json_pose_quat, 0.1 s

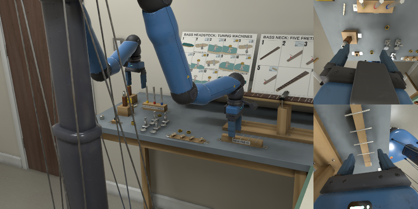R 515 -262 57, 0 0 -100, -98 -18 0, 68. L 531 328 178, 0 0 -100, 0 -100 0, 94. Base. Camera -866 -1021 734, 71 62 -33, 64 -77 -6
{"right": {"position": [0.515, -0.262, 0.057], "rotation": [0.001, -0.767, 0.642, 0.000], "gripper": 0.068}, "left": {"position": [0.531, 0.328, 0.178], "rotation": [0.000, 1.000, 0.000, 0.000], "gripper": 0.094}, "base": [0.000, 0.000, 0.000]}

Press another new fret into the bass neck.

{"right": {"rotation": [0.001, -0.767, 0.642, -0.001]}}
